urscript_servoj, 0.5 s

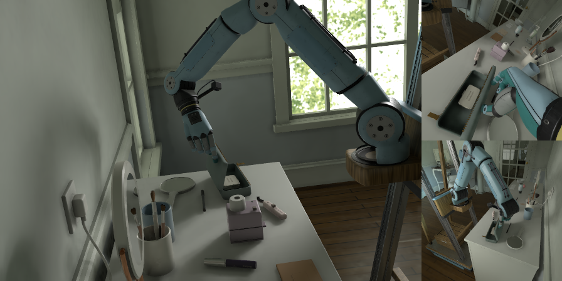R joints 19 34 -8 99 28 81 -133, 687 -198 109, -20 -2 -98, -13 99 0, 36, tips 15 11 125, 15 82 125, 6 44 74, -10 40 66, -21 39 60. Torso joints 539. Camera 722 1197 627, -2 -95 -32, -99 6 -11
servoj([0.3395, 0.5875, -0.1352, 1.7201, 0.4973, 1.4174, -2.3295])
rq_move(158)
set_thumb([0.015, 0.011, 0.125])
set_index([0.015, 0.082, 0.125])
set_middle([0.006, 0.044, 0.074])
set_ring([-0.010, 0.040, 0.066])
set_little([-0.021, 0.039, 0.060])
set_torso([0.539])

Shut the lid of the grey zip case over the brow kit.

servoj([0.4602, 0.5037, -0.1102, 2.0127, 0.5712, 1.1682, -2.6358])
set_middle([0.006, 0.044, 0.075])
set_ring([-0.010, 0.041, 0.066])
set_little([-0.021, 0.040, 0.060])
